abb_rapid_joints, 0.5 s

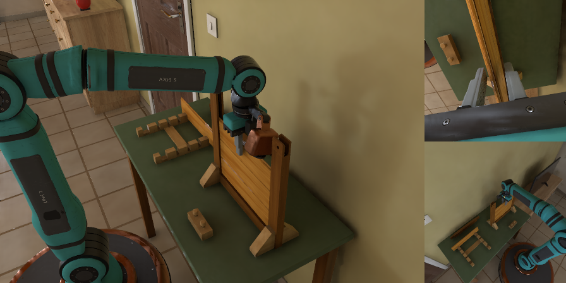R joints -10 -7 110 0 78 75, 568 90 939, 0 1 -100, 91 42 0, 28. Base. Camera 464 -731 1585, 1 80 -60, 100 -6 -5
MoveAbsJ [-9.9,-7.4,109.6,0.3,77.7,75.1], vmax, fine, tool0;
g_MoveTo 28.1;
Set_base [0.0,0.0,0.0];

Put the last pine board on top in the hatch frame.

MoveAbsJ [-9.9,-7.5,109.3,0.3,78.0,74.9], vmax, fine, tool0;
g_MoveTo 28.2;
